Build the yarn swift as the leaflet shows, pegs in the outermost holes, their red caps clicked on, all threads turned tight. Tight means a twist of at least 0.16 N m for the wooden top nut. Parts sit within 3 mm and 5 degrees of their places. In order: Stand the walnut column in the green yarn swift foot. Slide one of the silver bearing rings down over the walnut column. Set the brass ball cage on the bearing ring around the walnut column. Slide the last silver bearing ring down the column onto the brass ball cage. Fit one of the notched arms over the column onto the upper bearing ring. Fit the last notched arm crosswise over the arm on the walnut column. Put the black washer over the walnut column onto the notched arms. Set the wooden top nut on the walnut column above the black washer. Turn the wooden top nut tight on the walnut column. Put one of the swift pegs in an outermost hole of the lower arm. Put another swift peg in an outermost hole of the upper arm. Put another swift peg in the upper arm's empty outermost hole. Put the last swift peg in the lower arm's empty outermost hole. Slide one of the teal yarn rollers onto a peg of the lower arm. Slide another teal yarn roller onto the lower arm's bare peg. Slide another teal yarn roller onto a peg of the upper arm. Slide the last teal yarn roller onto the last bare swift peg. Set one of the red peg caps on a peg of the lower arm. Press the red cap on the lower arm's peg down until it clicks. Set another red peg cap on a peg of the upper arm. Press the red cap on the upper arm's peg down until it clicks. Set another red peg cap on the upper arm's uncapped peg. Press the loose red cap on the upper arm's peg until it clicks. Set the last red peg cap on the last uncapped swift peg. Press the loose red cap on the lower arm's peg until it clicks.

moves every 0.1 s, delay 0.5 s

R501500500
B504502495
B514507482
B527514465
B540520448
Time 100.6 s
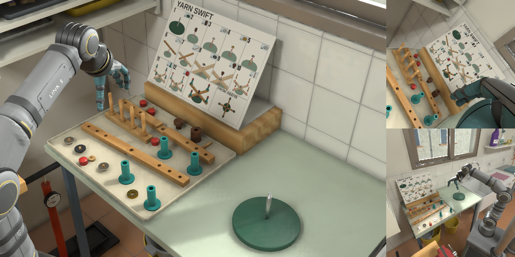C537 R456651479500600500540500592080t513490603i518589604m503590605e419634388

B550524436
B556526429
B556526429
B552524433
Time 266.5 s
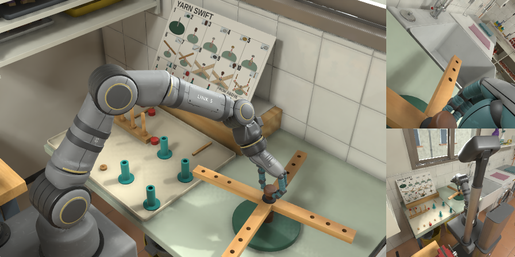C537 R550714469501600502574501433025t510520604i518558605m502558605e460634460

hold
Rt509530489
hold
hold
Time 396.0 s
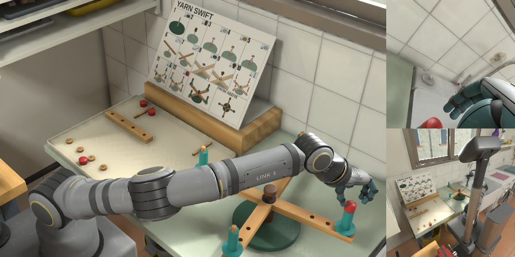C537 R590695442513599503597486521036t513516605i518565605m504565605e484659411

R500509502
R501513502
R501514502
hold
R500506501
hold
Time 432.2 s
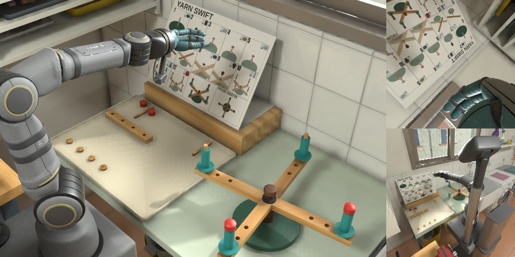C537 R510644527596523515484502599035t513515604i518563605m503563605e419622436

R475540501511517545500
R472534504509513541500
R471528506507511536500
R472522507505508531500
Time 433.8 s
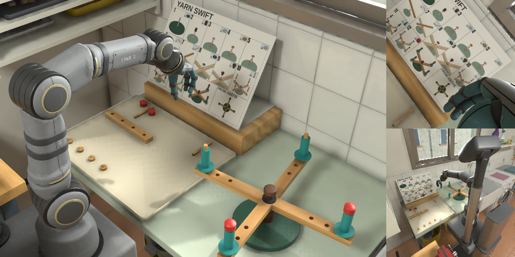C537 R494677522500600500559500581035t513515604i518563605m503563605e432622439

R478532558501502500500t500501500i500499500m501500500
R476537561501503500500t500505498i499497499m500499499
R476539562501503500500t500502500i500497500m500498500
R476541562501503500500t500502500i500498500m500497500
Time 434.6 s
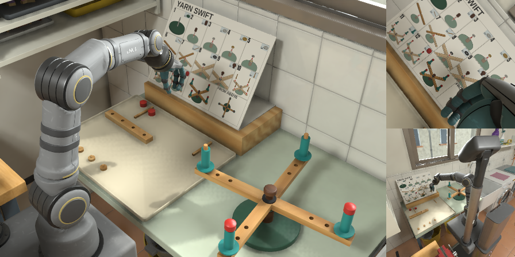C537 R485689545500600499562501579013t513527604i518552605m503553605e442625452

R478546558500503499500t500499500i500501500m500501500
R478547557501503499500t500504499i500498499m500499499
R479548554501503500500t500498501i500500501m500500501
R481547550501503500500t500501500i500499500m500499500
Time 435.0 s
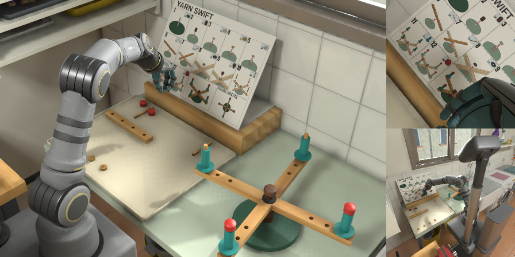C537 R477702564499600500564501577009t513529604i518550605m503550605e447633468

R485542539t500505499i500497499m500498500
R490533528t500499501i500501500m500499500
R495521516i500501501m500500501
hold
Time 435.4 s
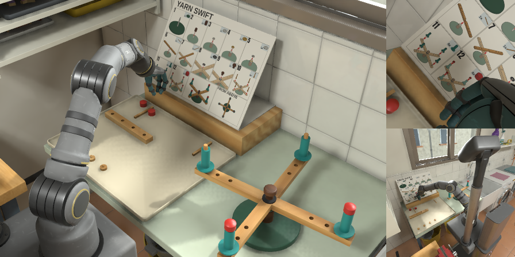C537 R470716582500600499566500575006t513531604i518549605m503550605e445648485

Rm500501500
hold
hold
hold
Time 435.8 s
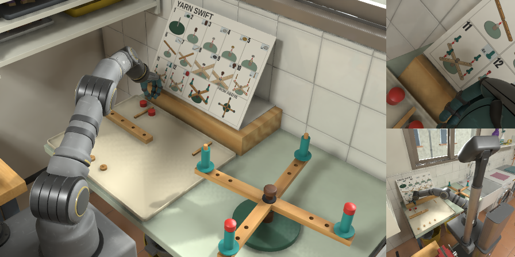C537 R466728592500600499568500574005t513531604i518549605m503549605e443663495

R500508500
R500517499
R500524499
R501525499
R501522499
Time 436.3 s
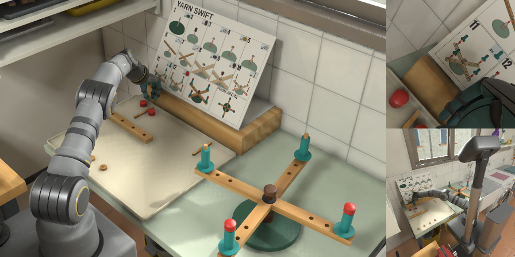C537 R465729593500600500568500574007t513530605i518549606m503550605e443665495

R501516499501500500500
R499510496
R497505493
R496501490
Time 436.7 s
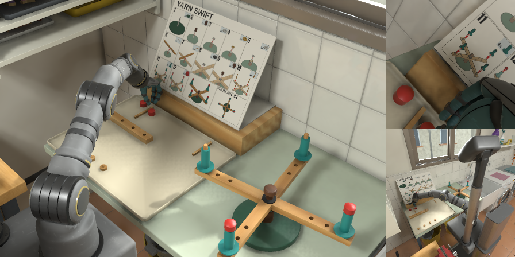C537 R465735593500600500568500574007t513530605i518549606m503550605e442667496

R496500488
R497498491
R498494494t500497499i500502499m500502500
R499488497t500491499i500509499m500508500
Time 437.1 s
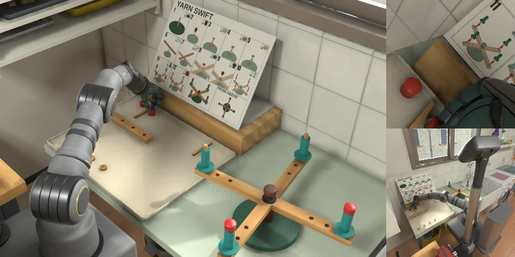C537 R465739593500600501568500574007t513530605i518549606m503550605e442668497

R500482498500500499500t500487500i500514500m500513500
R501482498503500497500t500486500i500514500m500513500
R500485498507500494500
R500490498508500492500i500504500
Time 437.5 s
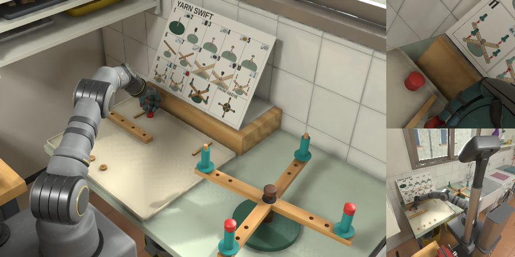C537 R464739590500600501568499574008t513529605i518550605m503550605e441663495

R500494498508500493500t500498500
R500496499505500495500
hold
hold
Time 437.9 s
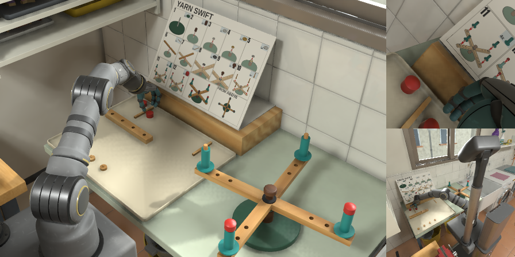C537 R464734590503600503568496574036t513516604i518564605m503564605e440660494

hold
hold
R501507499501499500500
R501514500
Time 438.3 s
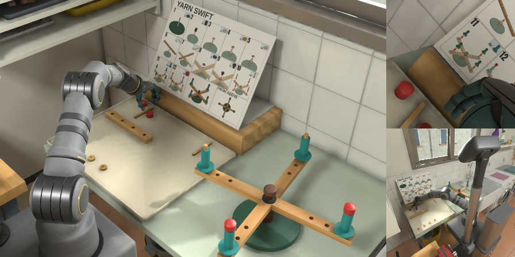C537 R463732590509599510567487573039t513513604i518565605m503565605e436657493

R501522500
R501524500t500503500i500497500m500497500
R501522500t500505500i500495500m500495500
R501518499t500505500
Rt500505500i500496500m500495500
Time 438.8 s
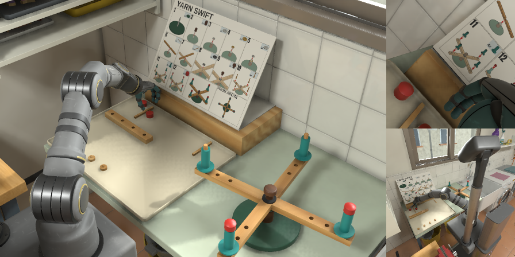C537 R464733590509599510567486573039t513513604i518565605m503565605e436657493

Rt500504500i500496500m500495500
R501501500t500504500i500496500m500495500
Rt500504500i500496500m500495500
R501500500t500504500i500496500m500495500
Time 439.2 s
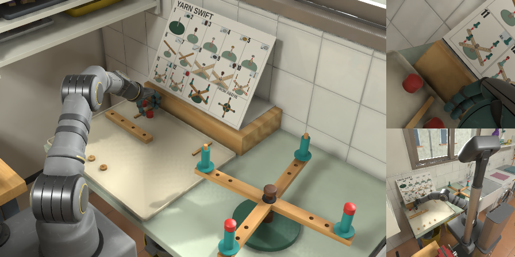C537 R464740590509599511566486573033t513516604i518562605m503562605e435661495

Rt500499500i500501500m500495500
Rt500502500i500499500m500499500
Rt500508498i500495499m500499499
Rt501515496i499491498m500498498
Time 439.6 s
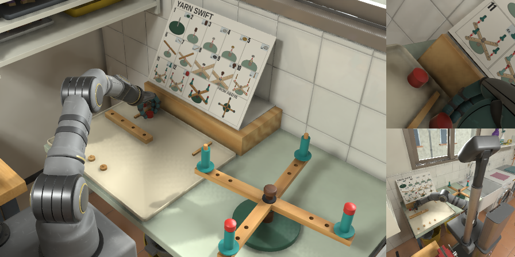C537 R464742590509599511566486573023t513521604i518558605m503556605e435662495

Rt501511497i500494498
R501498499t501511497i499493498m500496498
R501494499m501496499
R502489498i499492498
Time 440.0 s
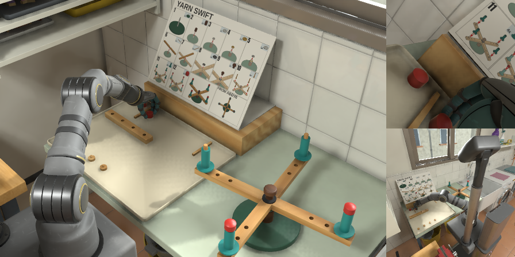C537 R464742590509599511566486573022t513521605i518557605m503553606e435662495

R507481495t501511497i500492498e507487494
R514474490500501500500e510480489
R527467481500502500500t501512497
R538462473500503500500m500495498
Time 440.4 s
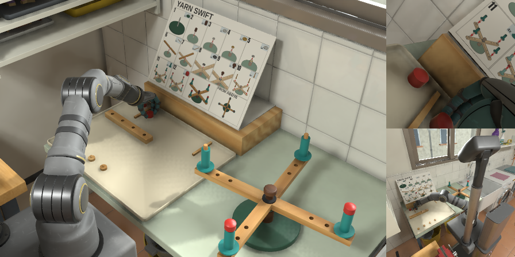C537 R464742590509599511566486573019t513523604i518556605m503554605e435662495

R548461465500505500500i499491498
R554462461500506500500
R557465459500506500500t501514496
R558467458500506500500i500490497
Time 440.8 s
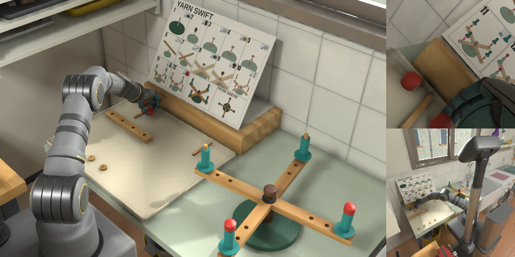C537 R466737588509599511567486573019t513523604i518556605m504554605e437656493

R559469457499506500500
R559470457499506500500
R559471457499506500500
R560472457500506500500
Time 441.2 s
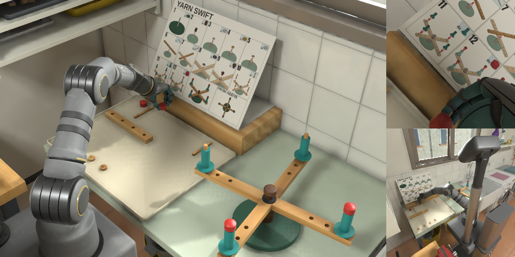C537 R480725578510599511570485570019t513523604i518556605m504553605e442646484

R560472457500506500500
R560473456500506500500
R560474456500506500500
R561475456500506500500
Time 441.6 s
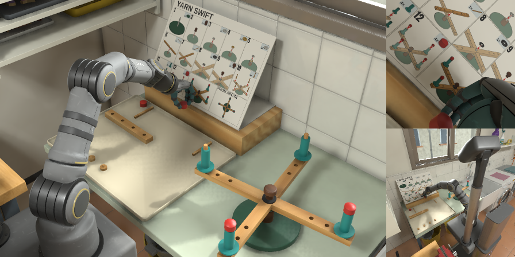C537 R498716566511599510574486565018t512523604i518555605m504553605e448639476

R561476456500506500500t503515496
R561477456500506500500
R561478456500506500500
R562479456500506500500
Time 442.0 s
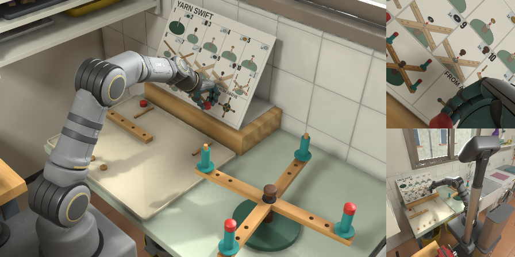C537 R516708553511599509578486561018t512523604i518555605m504553605e455636467

R562480456500506500500
R562481455500506500500e531515482
R562483455500506500500e532519484
R563485455500506500500
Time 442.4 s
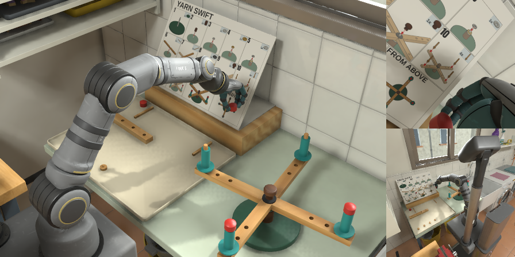C537 R535700539512599508582486555018t513523604i519555605m504553605e462636461

R562490455500506500500
R558495458500505500500
R548502465500504500500
R536507473
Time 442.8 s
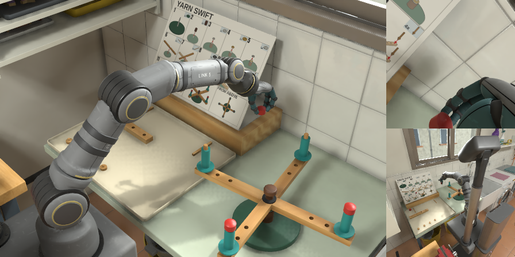C537 R554694526512599507585486550018t513523604i519555605m504553605e470640456

R521508484
hold
R504502497
hold
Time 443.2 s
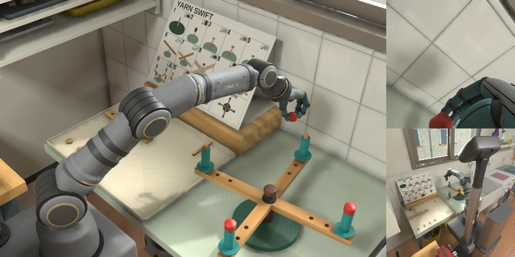C537 R572691513512599506588487545018t513523604i519555605m504553605e480649453

hold
hold
hold
hold
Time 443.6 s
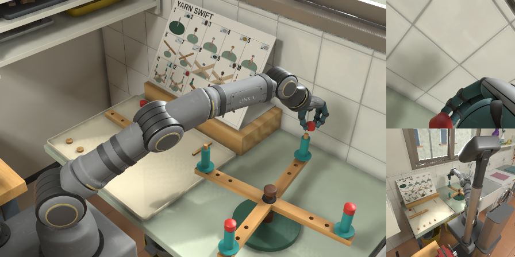C537 R580693508512599506589487544018t513523604i519555605m504553605e483653453

R499499501
hold
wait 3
R495504500501500500500
R492508500
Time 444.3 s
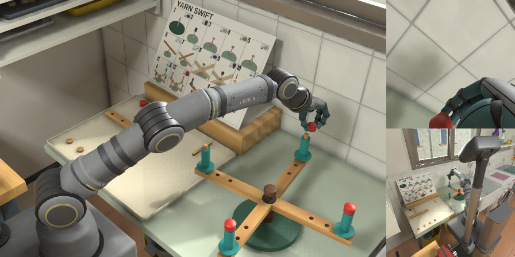C537 R580693508512599506589486544018t513523604i519555605m504553605e483653453

R491510500502500499500
R494509500
R497508500
R499508499
R500510499
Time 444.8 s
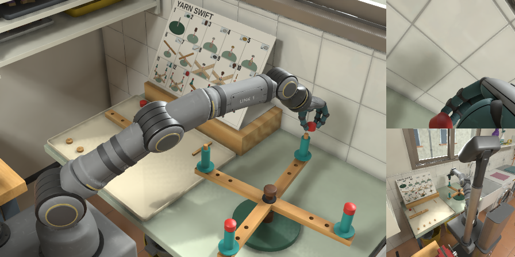C537 R579694508512599507589486544018t513523604i519555605m504553605e483652452

R500511499
R500509500
R500505500
hold
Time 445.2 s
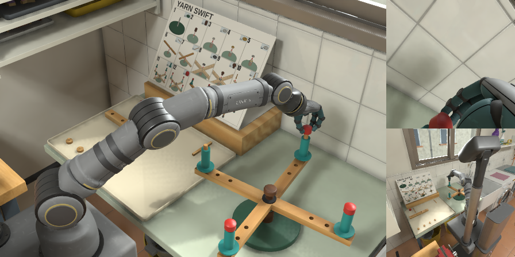C537 R577697508513599508589485544018t513523604i519555605m504553605e481650451

hold
hold
Rt501507498i499495498m500498499
Rt500499500i500499500m500499500
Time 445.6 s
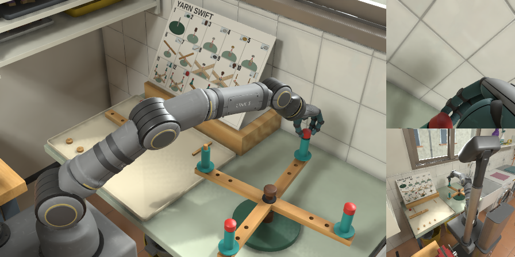C537 R577700508513599508589485544018t513523604i519555605m504553605e482650451

Ri500501500m500501500
Rt500499500i500502500m500502500
Rt500499500i500502500m500503500
Rt500498500i500503500m500503500
Rt500494500i500505500m500507500
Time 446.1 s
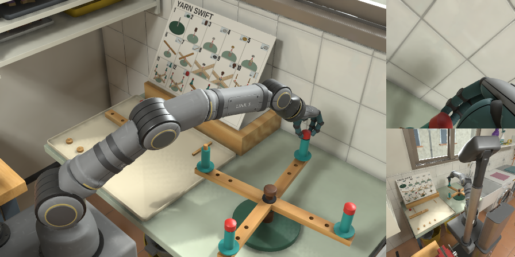C537 R577700508513599508589485544019t514523604i518556605m503553605e482650451

Rt500495500
hold
Ri499501500
R500497500500500499500
